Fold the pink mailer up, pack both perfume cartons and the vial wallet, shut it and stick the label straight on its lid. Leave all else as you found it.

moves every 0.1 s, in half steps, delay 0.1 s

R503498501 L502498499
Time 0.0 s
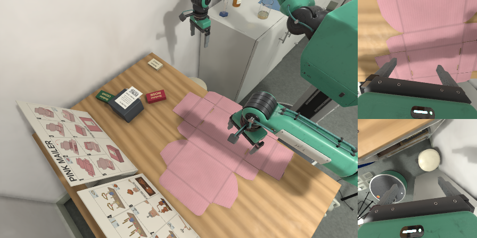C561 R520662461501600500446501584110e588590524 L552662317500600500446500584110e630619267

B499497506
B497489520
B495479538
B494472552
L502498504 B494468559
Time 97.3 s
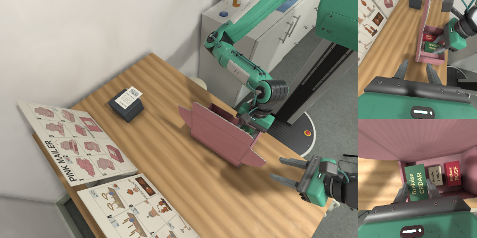C561 R556665322481595476421500562050e539636422 L568639285445570545562499578050e691589263

hold
hold
R497500504
hold
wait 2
R499530503
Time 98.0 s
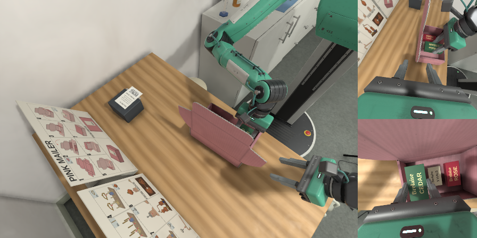C561 R555666323481595476421500562050e539636423 L568639285445570545562499578050e691589263

R497564504e507516514
R500584504e513522516
R499582503e516524514
R501568502e516520510
R501546502
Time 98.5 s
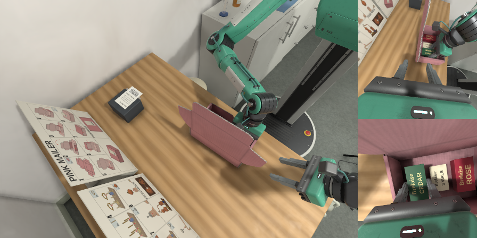C561 R555686323481595476421500562050e543641427 L568639285445570545562499578050e691589263

R504522503
R503506501500500500510
R501502502500500500507
hold
hold
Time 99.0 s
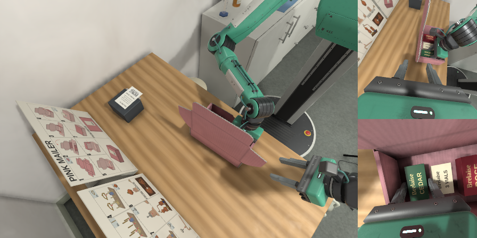C561 R555689323481595476421500562057e543642427 L568639285445570545562499578050e691589263

hold
hold
R501468502
R501436502
R501412502
R498402505500496500500
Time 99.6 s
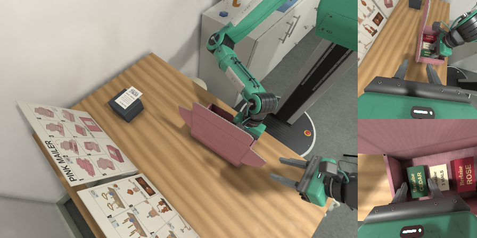C561 R555678323481595476421500562057e541640426 L568639285445570545562499578050e691589263

R479410515500480500500
R459428530502462499500
R441444543504446498500e446442557
R431450553504434500497
R425456556503430501500
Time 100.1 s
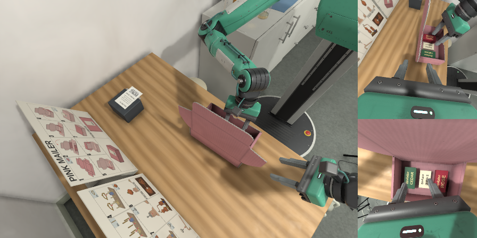C561 R543659331492596472404500527057e529626436 L568639285445570545562499578050e691589263

R426458558502430499500
R426456558502430499500
R428456557504428500500
R425456556504428500500
R427456555503430501500
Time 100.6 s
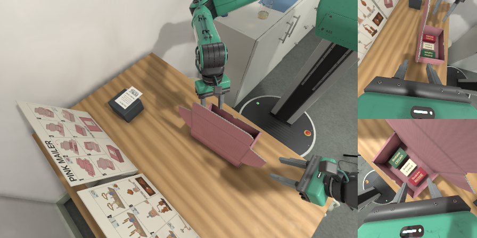C561 R523648347511596475407501462054e522612452 L568639285445570545562499578050e691589263

R428458552503434501500
R430458543503440501497
R431458515502452499500
R434460484502466499500
R437462451501482502500
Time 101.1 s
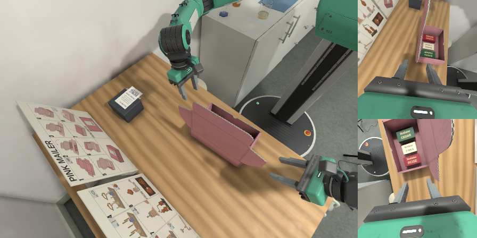C561 R503637353523596485436503423051e519604449 L568639285445570545562499578050e691589263

R445466436501494502500
R468478456
R492492484
hold
hold
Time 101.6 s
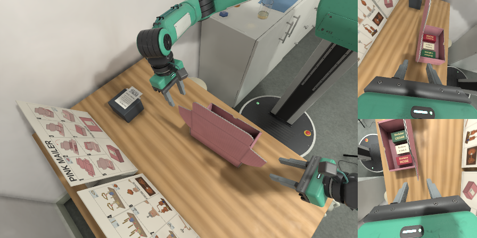C561 R495632345523596486439503421051e518600437 L568639285445570545562499578050e691589263

hold
hold
hold
hold
hold
hold
